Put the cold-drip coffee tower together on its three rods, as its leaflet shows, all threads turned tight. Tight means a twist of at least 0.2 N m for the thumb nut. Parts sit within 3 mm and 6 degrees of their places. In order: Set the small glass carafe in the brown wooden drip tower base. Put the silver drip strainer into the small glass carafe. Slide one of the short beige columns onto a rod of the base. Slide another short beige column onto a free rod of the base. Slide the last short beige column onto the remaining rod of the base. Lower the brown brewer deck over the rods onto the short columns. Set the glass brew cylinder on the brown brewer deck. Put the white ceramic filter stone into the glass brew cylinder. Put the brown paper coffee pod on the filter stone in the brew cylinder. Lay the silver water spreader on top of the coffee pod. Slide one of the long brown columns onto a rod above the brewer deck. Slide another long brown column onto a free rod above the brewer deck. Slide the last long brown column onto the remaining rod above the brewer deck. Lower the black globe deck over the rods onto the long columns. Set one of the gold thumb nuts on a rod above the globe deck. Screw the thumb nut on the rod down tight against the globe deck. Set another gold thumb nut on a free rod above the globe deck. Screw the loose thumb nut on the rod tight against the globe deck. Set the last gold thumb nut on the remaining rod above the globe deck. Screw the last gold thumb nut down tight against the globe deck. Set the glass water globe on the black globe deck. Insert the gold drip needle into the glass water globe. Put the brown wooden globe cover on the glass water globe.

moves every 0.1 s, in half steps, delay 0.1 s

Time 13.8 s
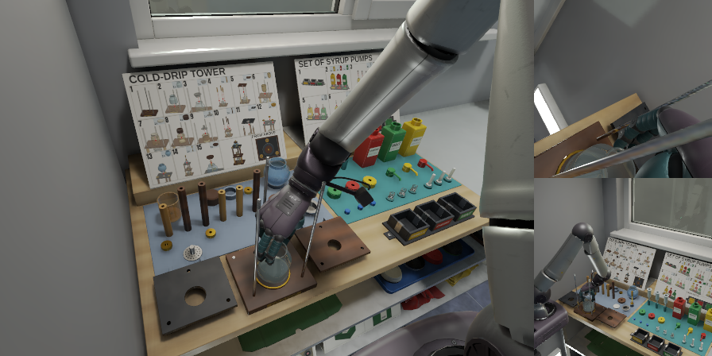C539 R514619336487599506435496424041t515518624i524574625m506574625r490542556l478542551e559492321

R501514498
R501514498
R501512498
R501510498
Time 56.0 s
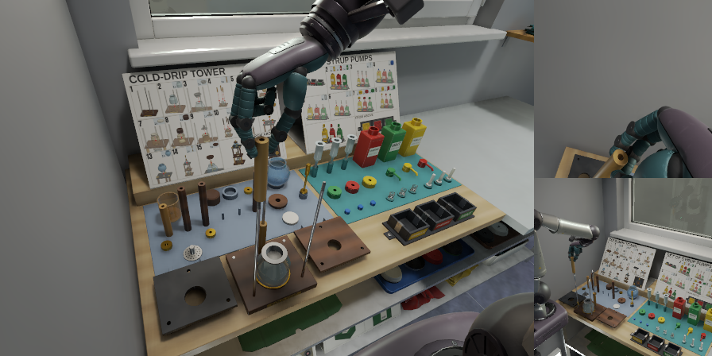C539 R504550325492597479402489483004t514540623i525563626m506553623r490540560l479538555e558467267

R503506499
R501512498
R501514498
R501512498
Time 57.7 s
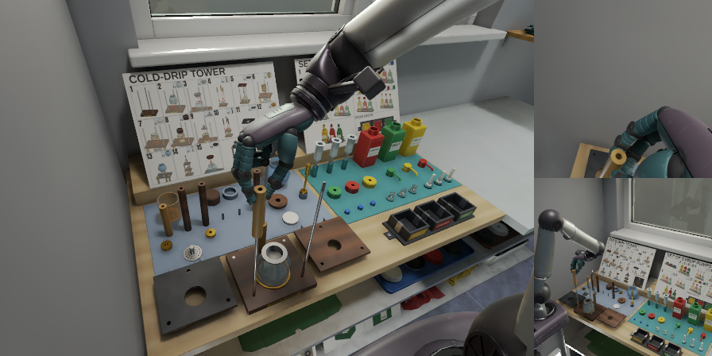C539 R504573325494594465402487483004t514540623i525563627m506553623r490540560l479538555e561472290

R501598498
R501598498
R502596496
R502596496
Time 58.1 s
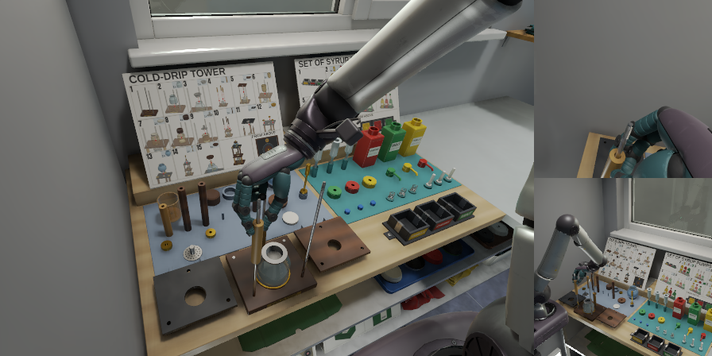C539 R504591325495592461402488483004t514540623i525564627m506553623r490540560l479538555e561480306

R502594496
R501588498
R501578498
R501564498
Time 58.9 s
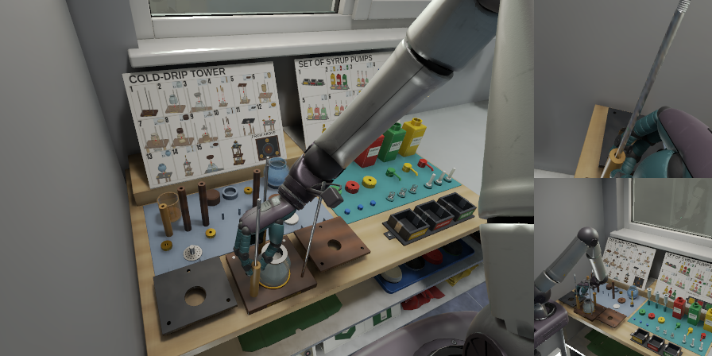C539 R505618325495592461402488483004t514540623i525564627m506553622r490540560l479538555e563497326

hold
R501500498
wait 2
R501498498t502505498i499494498
Rt500499500i500499500
Rt500498500i500502500m500502500
Rt500496500i499504500m500505500
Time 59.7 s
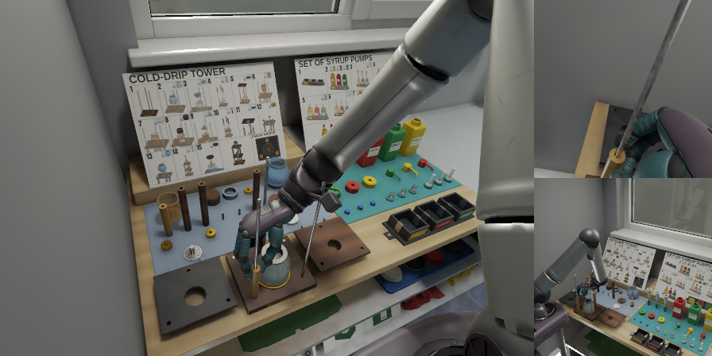C539 R504620325495592461402488483004t514540623i526564627m506553623r490540560l479538555e563498327

Rt500492501i499506499m500510501r500500501l500500501
Rt501491501i499503499m500511502r500500502l500501503
Rt501493501i499500499
R503494499t501492501i499501500m500507502r500500502l500500502
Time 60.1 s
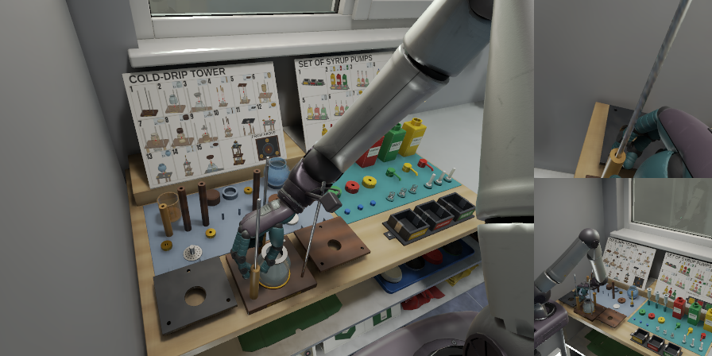C539 R504619325495592461402488483019t514532623i525570626m506562623r490540561l479538556e563498327

R503476499t500492501i499503500m500507501r500500502l500500502
R501454498r500500502
R501422498r500500502
R501398498l500501501
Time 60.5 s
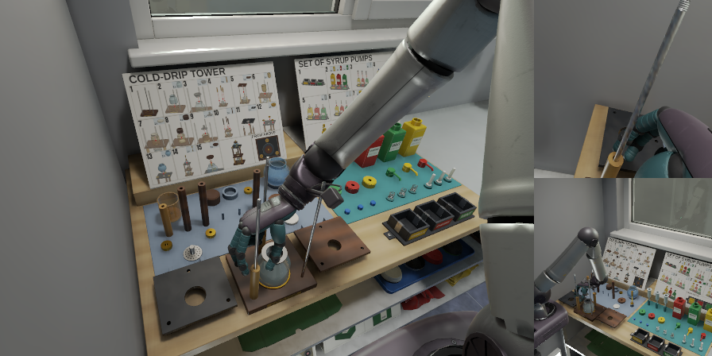C539 R505616325495592461402488483034t515523625i524572626m506571625r490540564l479538559e563496324

R501380498r500500501
R502372496
R501370498
R496376503
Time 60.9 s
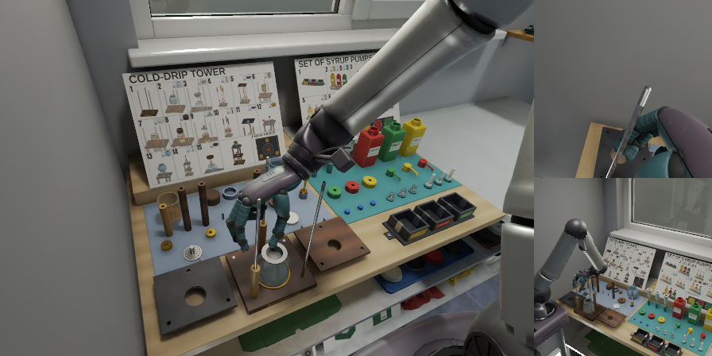C539 R505599325495592462402488483035t515522625i524572626m506572625r490540565l478539560e563483310

R468412520502504501500
R438456541504506500500e473496496
R414502558510512498500
R406532566518518495500
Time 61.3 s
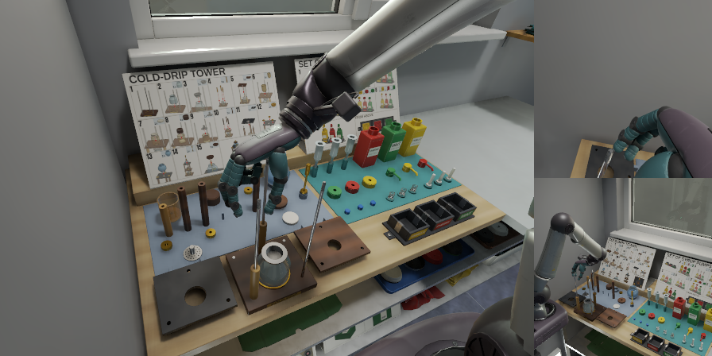C539 R500580328495593463402488484035t515522625i524572626m506572625r490540566l478539560e561476299

R405550563522522495500
R408558562525522494500
R409562560524522496500
R408566562525524494500
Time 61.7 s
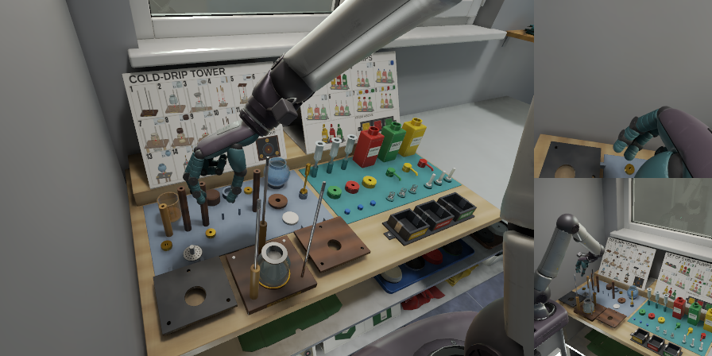C539 R483587340494596474400493494035t515522625i524572626m506572625r490540566l478539560e554481307

R409566560525524494500
R410566561525524494500
R414564558524522496500
R419560556524520496500
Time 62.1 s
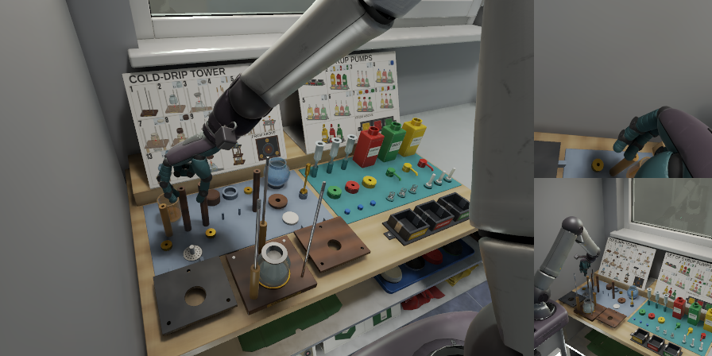C539 R467599352496599488400496508035t515522625i524572626m506572625r490540566l478539560e543488315

R430552548519516498500
R442542541512510499500
R459532529
R473522520
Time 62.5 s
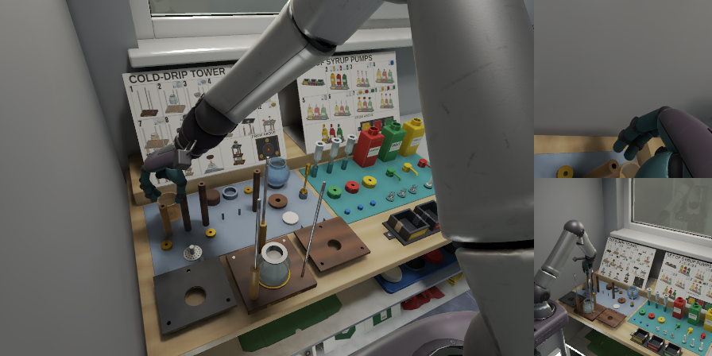C539 R453609361497600499402497517035t515522625i524572626m506572625r490540566l478539560e532496321

R486512511
R496504505
hold
hold
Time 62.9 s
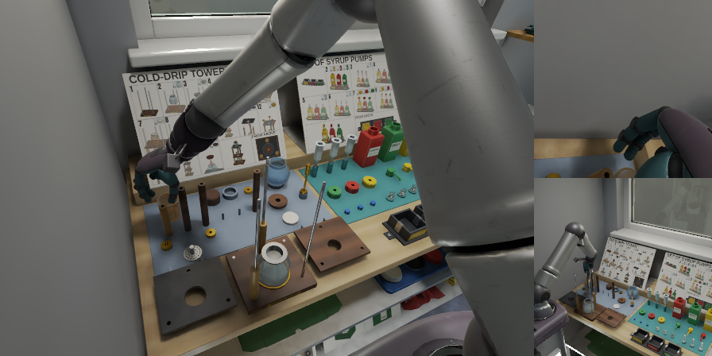C539 R449612364497600500402497518035t515522625i524572626m506572625r490540566l478539560e529500322

hold
hold
R503510499t500506500i500494500m500495500
R503524499
R503536499t500506500i500493500m500495500
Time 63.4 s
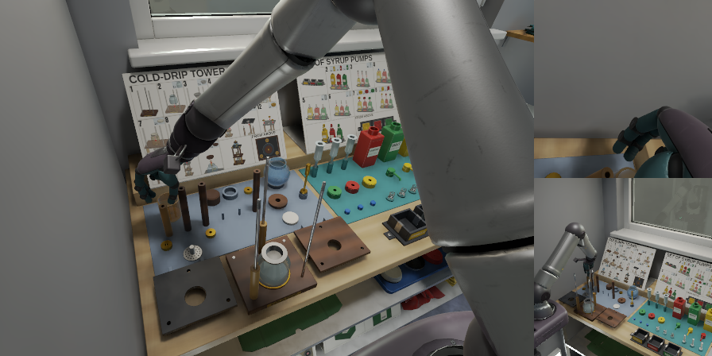C539 R449613364497600500402497518030t515524625i524569626m506569625r490540566l478539560e529500323

R503538499t500505500i500493500m500495500
R503532499t500505500i500493500m500495500
R503522499t500505500i500493500m500495500
Rt500505499i500493499m500495500
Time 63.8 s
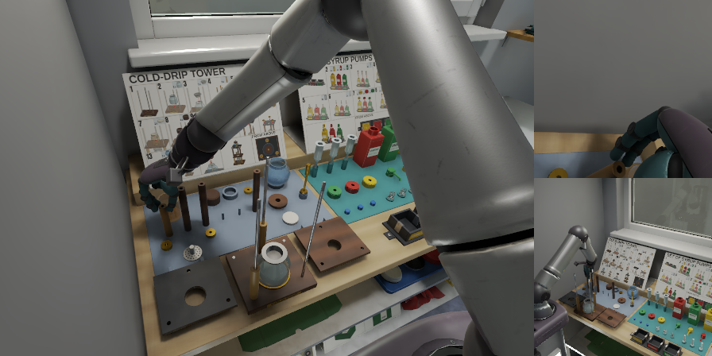C539 R449619364497600500402497518017t515530625i524562626m506564625r490540566l478539560e529505326

Rt500505499i500493499m500495500
Rt500501500i500498500m501500500
Rt501507498i499497499m500498499l501500499
Rt502514495i498494497m500495497r500500497l501500497
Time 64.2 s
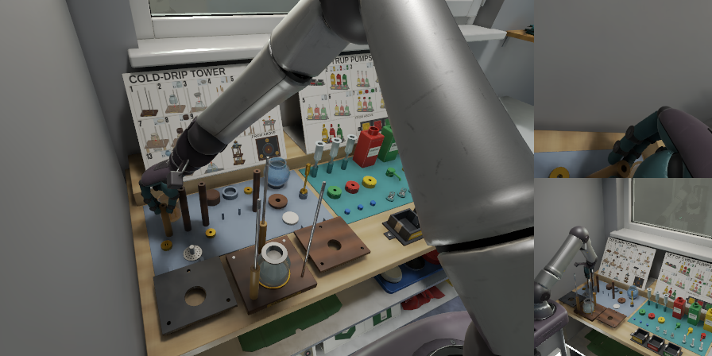C539 R449620364497600500402497518011t515532625i524556626m506560626r490540566l478539560e529506327

Rt502518493i498492496m499492496
Rt502516494i498491496r500500497l501500497
Rr500500498l501499498
Rl501499498
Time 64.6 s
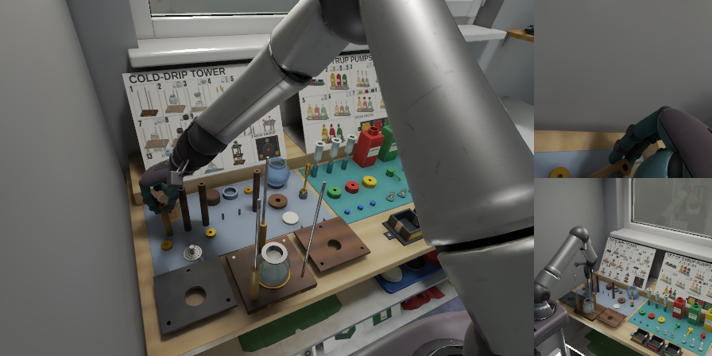C539 R449620364497600500402497518008t515535624i524556625m505560625r491540562l479539556e529506327

Rt501515495i498491497
hold
hold
hold
hold
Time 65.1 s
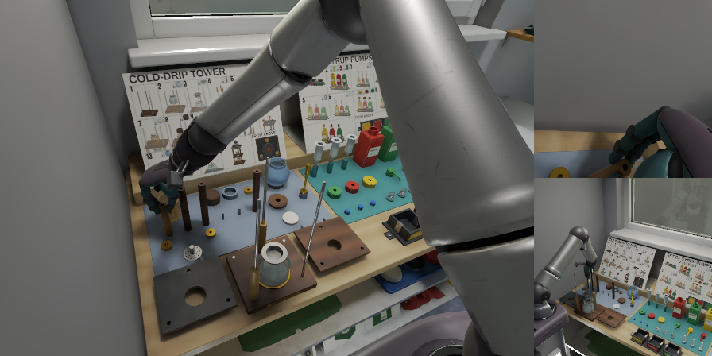C539 R449620364497600500402497518008t515535624i524556625m505560625r491540561l480538555e529506327

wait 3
R503478499
R503454499e490466471
R503420499e490446451
R503396499e494436439
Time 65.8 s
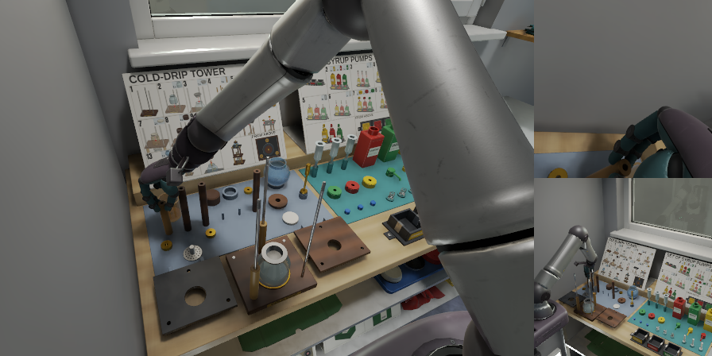C539 R449619364497600500402497518008t515535624i524556625m505560625r491540561l480538555e529503325

R503378499e501432434
R505372498501500498500e506434432
R513372495e514436434
R529378490e527440435
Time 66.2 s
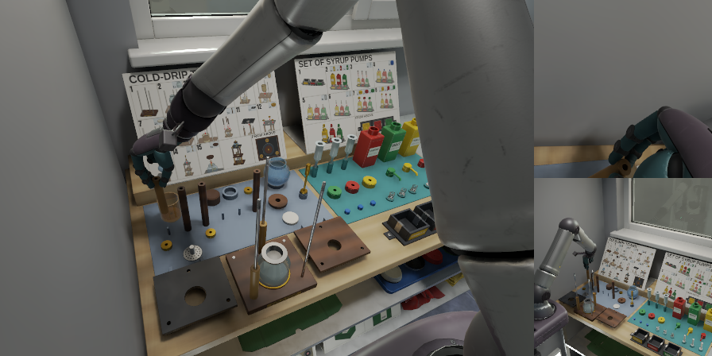C539 R450598364497600501402497518008t515535624i524556625m505560625r491540561l480538555e529492314

R554390480500498500500e545440435
R580404472500496500500e560444436
R596416467500490500500e566448437
R602424463500486500500e564454436
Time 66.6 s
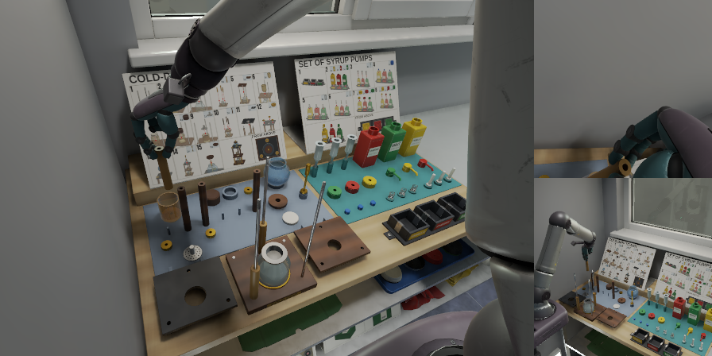C539 R457578361497600501401497517008t515535624i524556625m505560625r491540561l480538555e536481302

R606430460500484500500
R607434458497484501500
R609434459497482501500
R609436459498482499500
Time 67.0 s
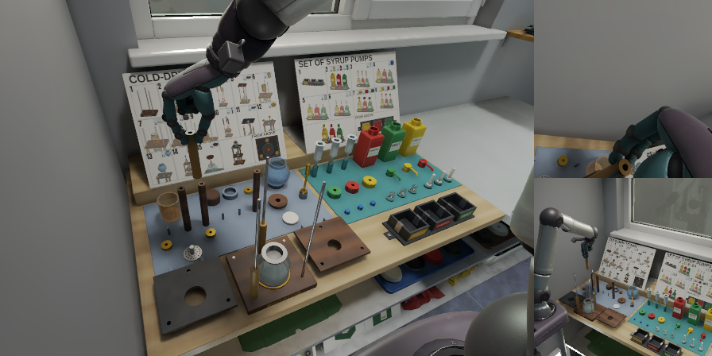C539 R475565355497600501400497508008t515535624i524556625m505560625r491540561l480538555e547473290

R610438460500482500500
R610440460500484500500
R613442459498484499500
R613442459498484499500
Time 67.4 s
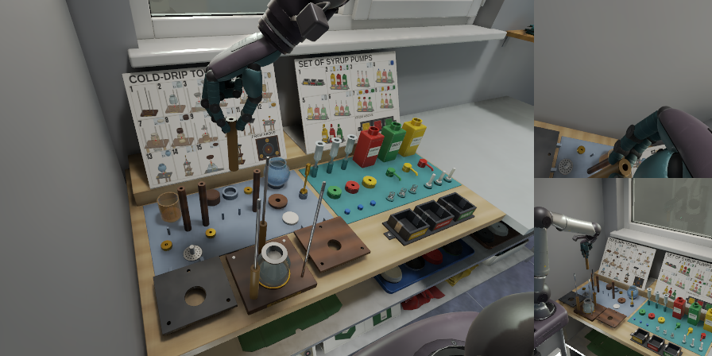C539 R492555348496600501400496499008t515535624i524556625m505560625r491540561l480538555e554468276

R614444457498482499500
R614448457498482499500
R613458459498486499500
R605470462498490499500
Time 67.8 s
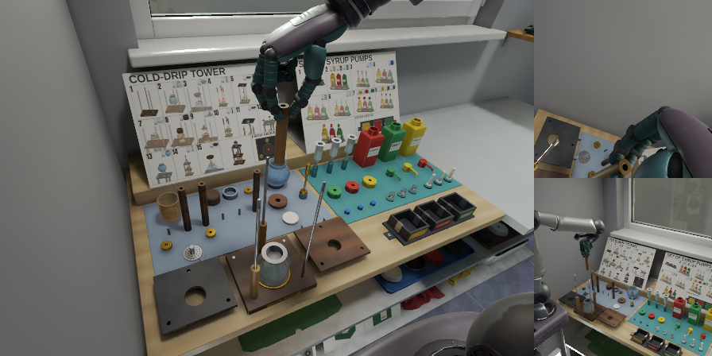C539 R512545341496600500401496489008t515535624i524556625m505560625r491540561l480538555e556467264

R583498471
R556524481500496500500
R531538491
R513536495
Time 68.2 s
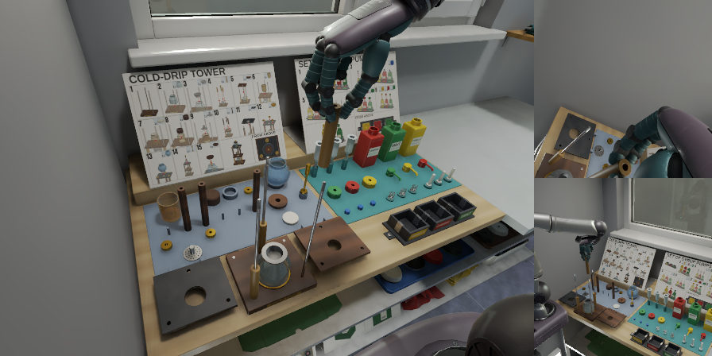C539 R528541335496600500401496484008t515535624i524556625m505560625r491540561l480538555e556467258

R505522498
hold
hold
hold
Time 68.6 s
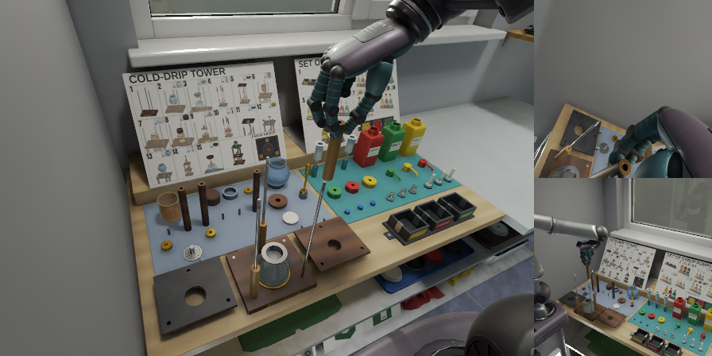C539 R531547334496600500401496483008t515535624i524556625m505560625r491540561l480538555e556467260

R498506499
R496510498
R496510498
hold
R501506498
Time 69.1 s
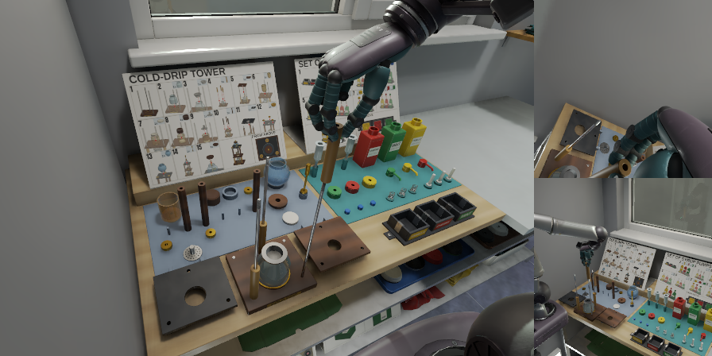C539 R530548334497600500401497483008t515535624i524556625m505560625r491540561l480538555e556467260

R501510498
R503514499
R503514499
hold
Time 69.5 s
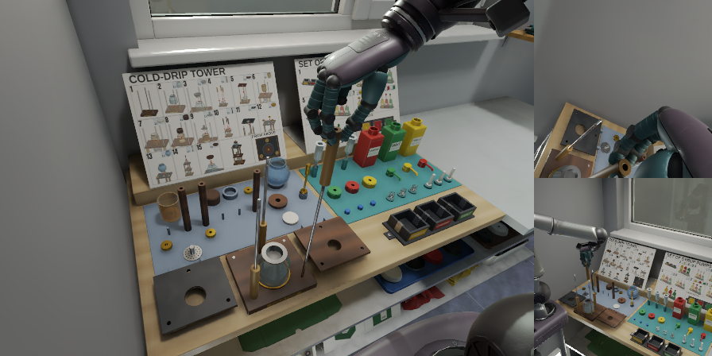C539 R530550334497600500401497483008t515535624i524556625m505560625r491540561l480538555e557467261

hold
hold
R500514500496500500500
R502530501492500498500
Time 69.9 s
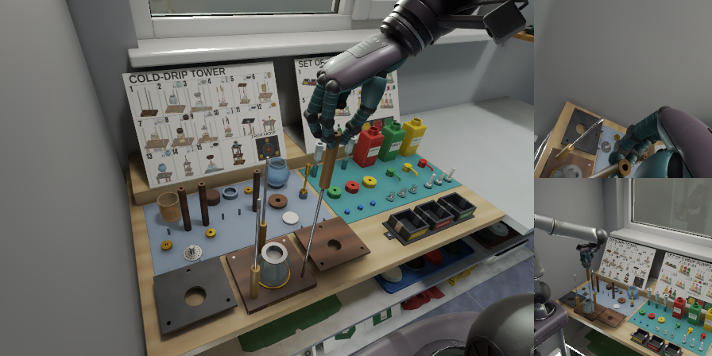C539 R530551334496600500401497483008t515535624i524556625m505560625r491540561l480538555e557467261

R503550504481500498500
R502562505471498495500
R501574507463498493500
R498580508459498493500
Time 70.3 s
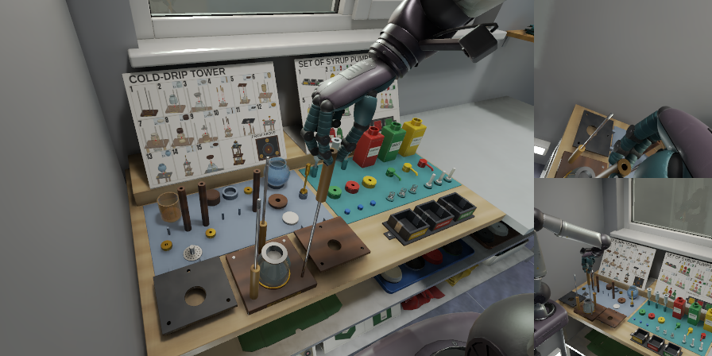C539 R530560334498599487402496483008t515535624i524556625m505559625r491540561l480538555e557467270

R500586509457498492500
R499588506459498493500
R501594503470500494500
R500598500484500497500
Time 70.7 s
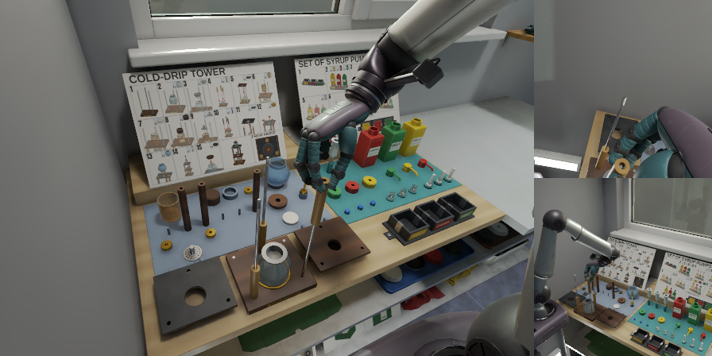C539 R530575335503593462402496483008t515535624i524556625m505559624r491540561l480538555e558473292

R501602498l499500500
R501604498
R501604498m500495499
R501602498
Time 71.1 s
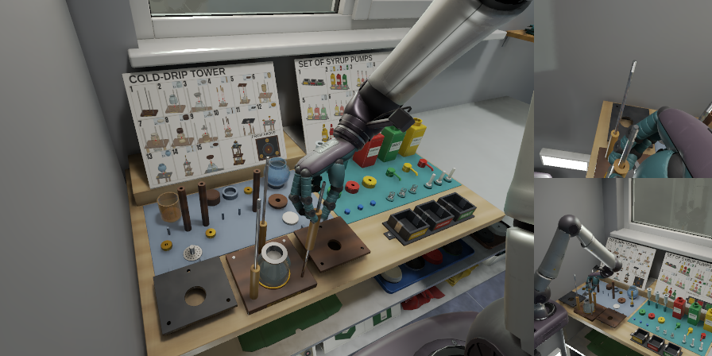C539 R530593335504591458402496483008t515535624i524556625m505559624r491540561l479538555e558481307

R501596498m500495498
R501586498
R501572498e497542547
R501558498
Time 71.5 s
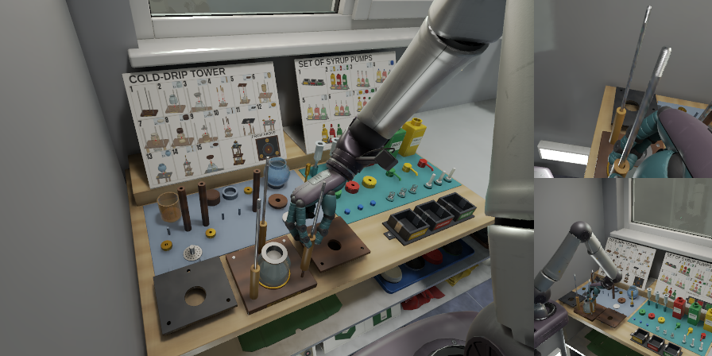C539 R530610335504591458402496483008t515535624i524556625m505559624r491540561l479538555e559490319

R501542498
R501528498
R501514498
hold
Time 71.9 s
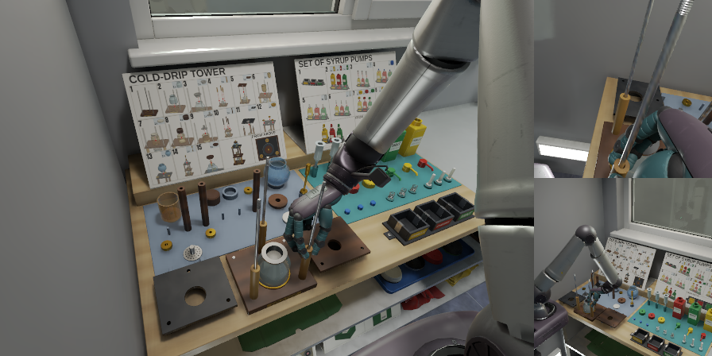C539 R530618334503591458402496483008t515535624i524556625m505559624r491540561l479538555e559495324

hold
Rt501512497i498493498m500496499
Rt500504499i499498499m500499500
Rt500499500i500501500m500501500
Rt500497500i500503500m500503500
Rt500495500i500505500m500505500
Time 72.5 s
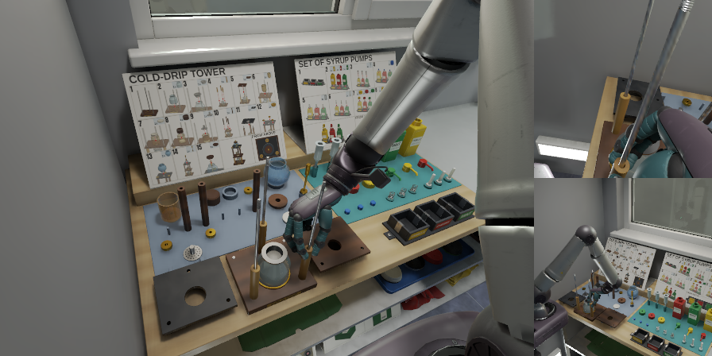C539 R530618335504591458402496483010t515534624i524557626m505560624r491540561l479538555e559495325

Rt500493500i500510500m501508501r500500502l500500502
Rt500495500m501505501r500500503
Rt500498500i500504500m501501501r499501503l501500502
Rr500500502l501500502
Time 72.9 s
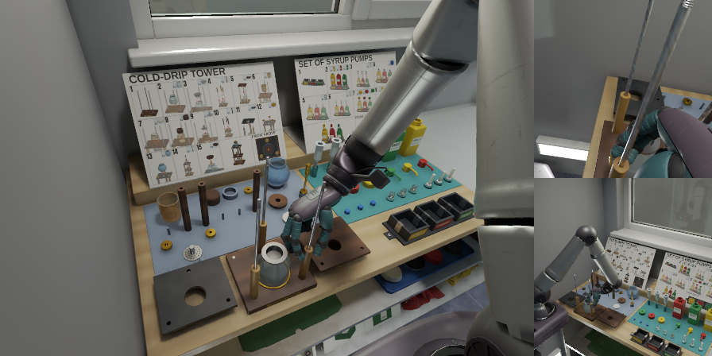C539 R530618334504591458401496483025t515527624i524567626m506568625r491540563l478538556e559495325

R501492498r500500502
R501486498
R501486498l500501501
hold
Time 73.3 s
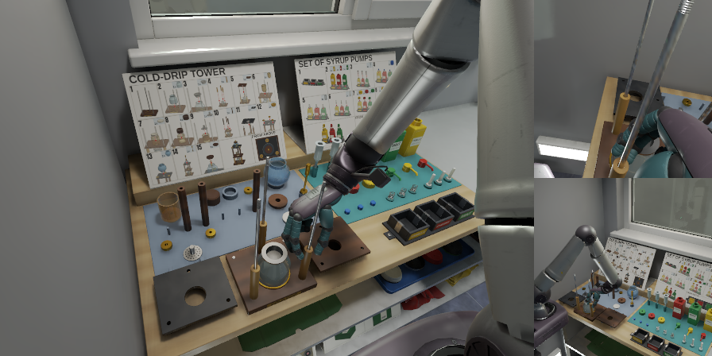C539 R530618334504591458401496483025t515527624i524567626m506567625r490540565l479538558e559495324

hold
Rl500500501
hold
R501494498t500494500i500506500m500506500
R501476498t500482500i500518500m500518500
R501452498t500480500i500520500m500520500
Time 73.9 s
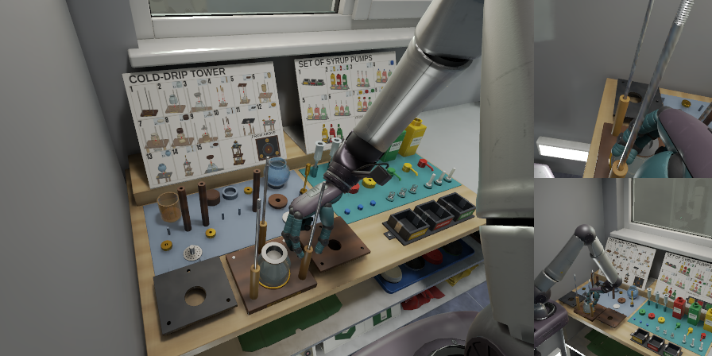C539 R530616334504591458401496483027t515526624i524568626m506568625r490540566l479539560e559494323

R501420498
R501396498
R501378498
R501370498
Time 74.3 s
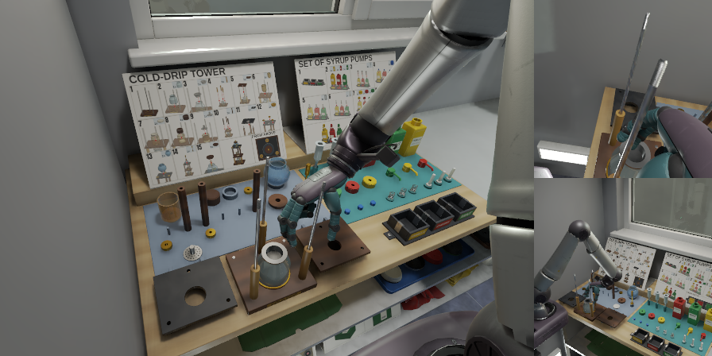C539 R530607335504591458401496483065t515507624i524587626m506587626r490540566l479539560e559487316

R503366499504496502500
R505366503510494503500
R513368511515490505500
R522378524520488505500
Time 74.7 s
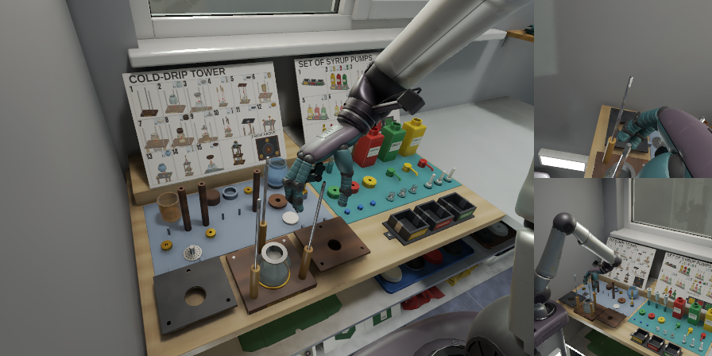C539 R531584335504592460402496482067t515506624i524588626m506588625r490540566l479539560e559476299

R539412548522488506500
R550458566522488506500e505504509
R549524564521488508500
R537580547522486506500
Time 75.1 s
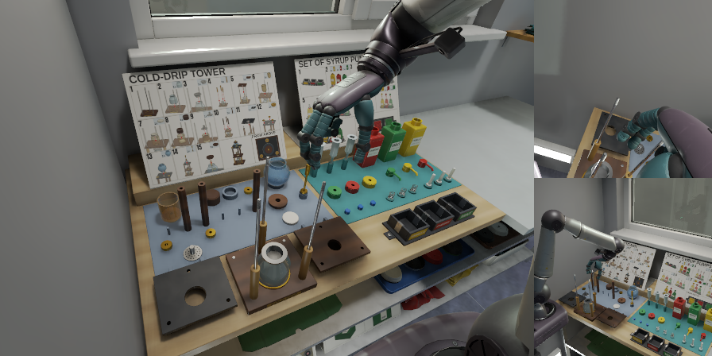C539 R536564342503596474403496474067t515506624i524588626m506588625r490540566l479539560e560472291

R524616525523488507500
R514630511523488507500
R509632504523488507500
R504632500523488507500
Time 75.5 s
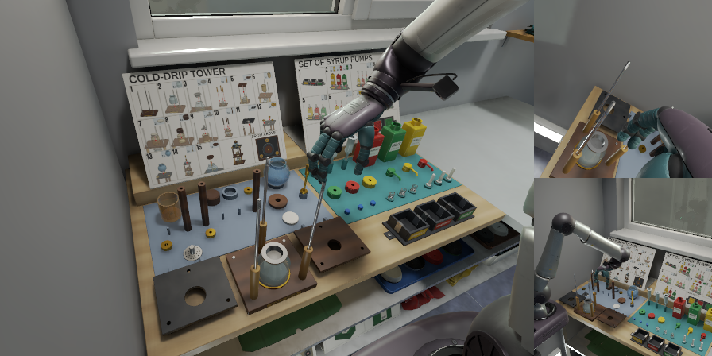C539 R541581350500599487406495466067t515506624i524588626m506588625r490540566l479539560e562477301

R504630497518490504500
R503630495513494502500
R502626496e513562575
R501620498e511568574
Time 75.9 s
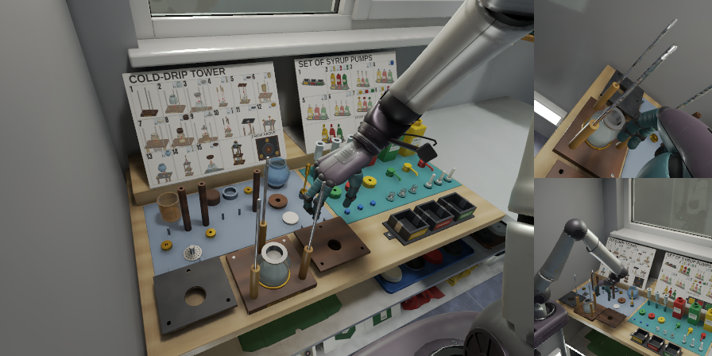C539 R542605350498600498408497460067t515506624i524588626m506588625r490540566l479539560e566485313

R501604498502500501500e511564565
R501586498
R501562498
R501542498
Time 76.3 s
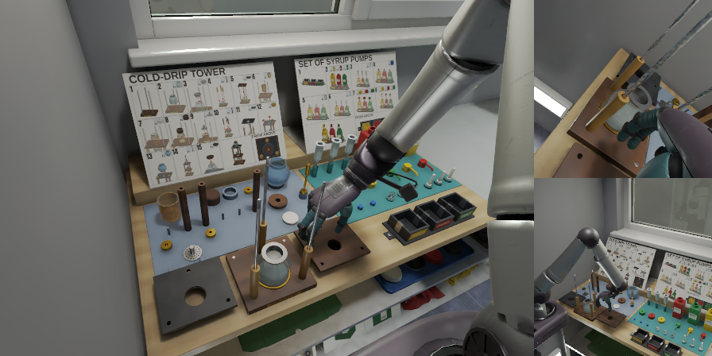C539 R542625350497600499409497460067t515506624i524588626m506588625r490540566l479539560e568496325

R501522498
hold
hold
hold
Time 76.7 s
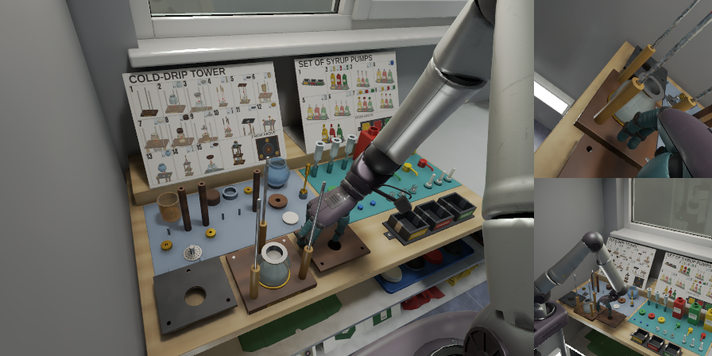C539 R542631350497600499409497460067t515506624i524588626m506588625r490540566l479539560e569501328

R499516497
R499532497
R499538497
R499532497
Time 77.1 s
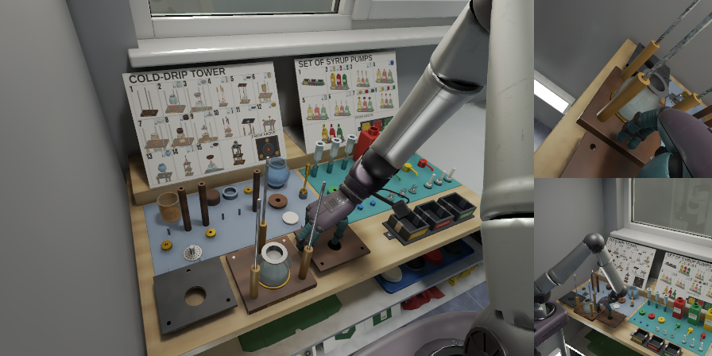C539 R542634350497600499408497460067t515506624i524588626m506588625r490540566l479539560e569502329

R501518498
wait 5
R498500499
hold
hold
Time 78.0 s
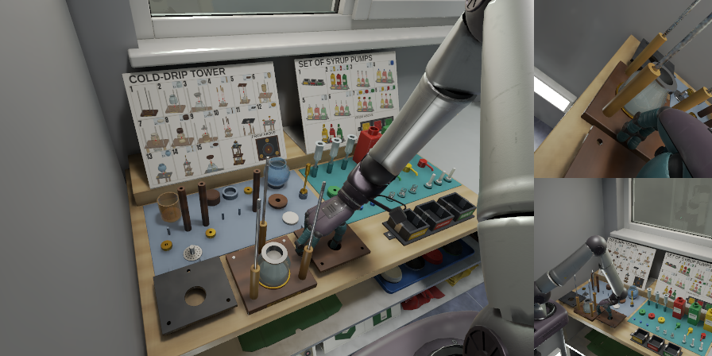C539 R542637350497600499409497460067t515506624i524588626m506588625r490540566l479539560e570506332

hold
Rt500507500i500497500m500495500
hold
Rt500506500i500497500m500495500
Rt500505500i500496500m500495500
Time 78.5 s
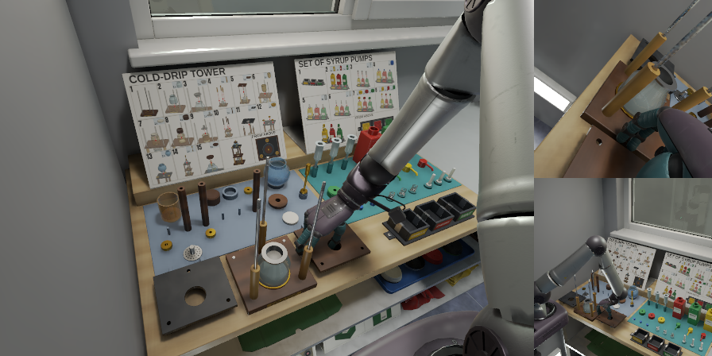C539 R542638350497600499409497460059t515511624i524586626m506584625r490540566l479539560e570506332

Rt500504500m500495500
Rt500499500i500496500m500498500
Ri500496500m500500499
Ri500495500
